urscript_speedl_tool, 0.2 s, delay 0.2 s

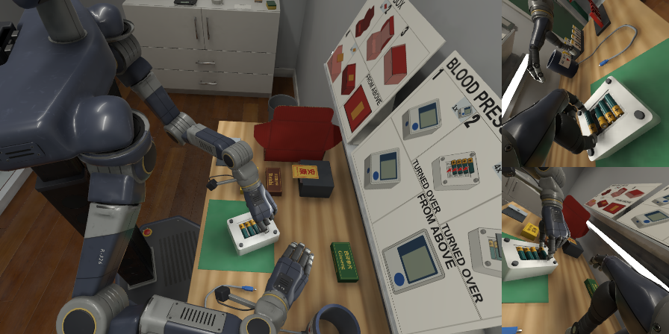R 111 708 253, 22 90 38, 45 -44 78, 96, tips 15 -24 116, 21 118 117, 4 118 118, -12 119 114, -28 113 96. L 61 763 426, 26 96 7, -35 2 94, 30, tips 15 -16 124, 15 -76 125, 6 -45 63, -10 -43 56, -22 -42 51. Base. Camera 1606, 2 76 65, 100 -3 0

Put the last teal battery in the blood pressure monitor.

speedl(in_tool([0.000, 0.000, 0.000, 0.00, 0.00, 0.00]), a=5) # right
rq_move(0) # right
set_thumb([0.000, 0.000, 0.000]) # right
set_index([0.000, 0.000, 0.000]) # right
set_middle([0.000, 0.000, 0.000]) # right
set_ring([0.000, 0.000, 0.000]) # right
set_little([0.000, 0.000, 0.000]) # right
speedl(in_tool([0.000, 0.000, 0.000, 0.00, 0.00, 0.00]), a=5) # left
rq_move(161) # left
set_thumb([0.000, 0.018, 0.001]) # left
set_index([-0.001, -0.016, 0.001]) # left
set_middle([0.000, 0.000, 0.000]) # left
set_ring([0.000, 0.000, 0.000]) # left
set_little([0.000, 0.000, 0.000]) # left
set_base([0.000, 0.000, 0.00])
